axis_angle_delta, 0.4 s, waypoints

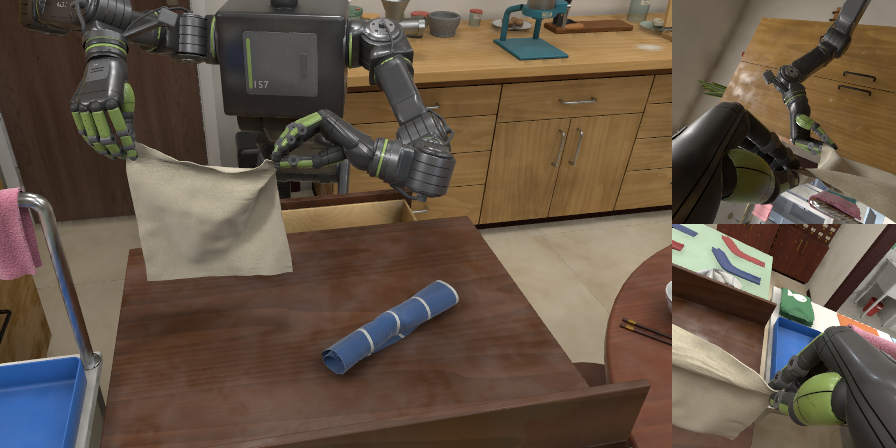R 596 -159 1085, 14 20 -97, 99 1 14, 0, tips 15 43 125, 22 53 126, 4 46 125, -12 47 122, -28 49 109. L 599 75 1087, 28 -91 -31, 56 42 -72, 0, tips 14 -40 125, 21 -52 126, 4 -45 125, -13 -47 122, -28 -49 110. Base. Camera 1407 209 1496, -84 -5 -54, -7 100 1

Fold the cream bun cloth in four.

right position: 0.0 0.0 0.0; rotation: 0.95 -0.28 0.13 0.9; thumb: 0.1 1.1 -0.4; index: -0.2 -0.9 -0.3; middle: 0.0 -0.1 0.0; ring: 0.0 0.0 0.0; little: 0.0 0.1 0.0
left position: 0.0 -0.1 -0.1; thumb: 0.2 -1.4 -0.5; index: -0.1 0.9 -0.3; middle: 0.0 0.1 -0.1; ring: 0.0 0.0 0.0; little: 0.0 0.0 0.0
base: 0.0 0.0 0.0
